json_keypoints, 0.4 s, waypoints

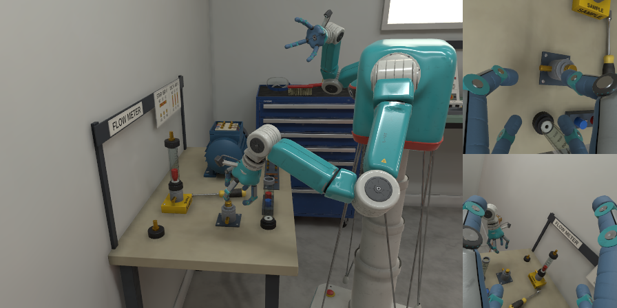R 343 -9 566, 29 95 -7, 89 -30 -34, 126, tips 0 -73 123, 72 0 123, 0 72 123, -72 0 123. L 396 449 160, 46 -17 -87, 84 -22 49, 62, tips 0 37 123, 38 0 123, 0 -38 123, -38 0 123. Base. Camera -10 1284 628, 42 -84 -35, -90 -44 -2
{"right": {"points": [307.9, -123.8, 574.8, 277.5, 12.3, 591.5, 407.7, -30.8, 541.2], "thumb": [0.0, -72.6, 123.2], "index": [72.4, 0.0, 123.3], "middle": [0.0, 72.4, 123.3], "ring": [-72.4, 0.0, 123.3]}, "left": {"points": [340.5, 470.0, 263.9, 430.6, 440.2, 179.9, 361.7, 458.5, 139.4], "thumb": [0.0, 37.3, 122.9], "index": [37.7, 0.0, 123.0], "middle": [0.0, -38.1, 123.0], "ring": [-37.6, 0.0, 122.8]}, "base": [0.0, 0.0, 0.000]}

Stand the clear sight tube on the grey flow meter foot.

{"right": {"points": [307.7, -124.0, 574.9, 277.4, 12.1, 591.7, 407.6, -31.1, 541.4]}, "left": {"points": [274.8, 444.0, 293.7, 369.6, 412.3, 215.6, 298.8, 408.1, 174.5], "thumb": [0.0, 36.8, 123.3], "index": [38.0, 0.0, 122.8], "middle": [0.0, -37.9, 123.1], "ring": [-38.0, 0.0, 122.9]}, "base": [0.7, 0.0, 0.000]}
